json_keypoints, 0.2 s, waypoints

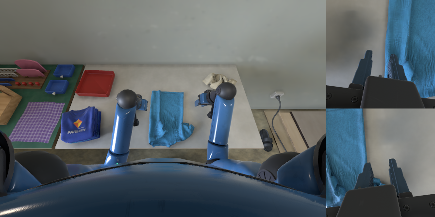R 472 -204 129, 28 21 -94, 6 -98 -21, 30. L 439 117 145, 35 -8 -93, -13 -99 4, 30. Base. Camera 94 0 785, 47 0 -88, 1 -100 0
{"right": {"points": [438.2, -229.9, 241.4, 470.4, -179.7, 134.3, 473.5, -228.7, 124.0]}, "left": {"points": [397.2, 127.1, 257.3, 436.0, 92.5, 146.3, 442.5, 142.1, 144.5]}, "base": [0.0, 0.0, 0.000]}

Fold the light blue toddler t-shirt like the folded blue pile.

{"right": {"points": [460.6, -217.3, 234.2, 496.0, -171.7, 126.0, 498.4, -221.1, 117.6]}, "left": {"points": [367.8, 97.6, 251.0, 406.0, 62.0, 140.1, 413.1, 111.6, 138.0]}, "base": [0.3, 0.4, 0.000]}
